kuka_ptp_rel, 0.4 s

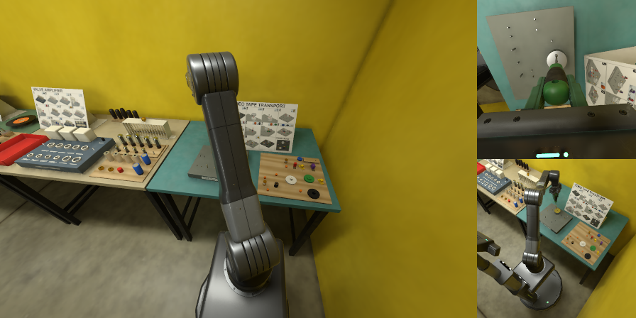R joints -29 43 55 0 82 -57, 622 235 1086, 0 -1 -100, 100 -7 0, 31. Torso joints 481. Base. Head 8 43. Camera -86 13 1527, 72 10 -69, 14 -99 0

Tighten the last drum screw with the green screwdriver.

PTP_REL {A1 0.07, A2 -0.27, A3 0.49, A4 0.25, A5 -0.64, A6 -44.65}
GRIP(21.7)
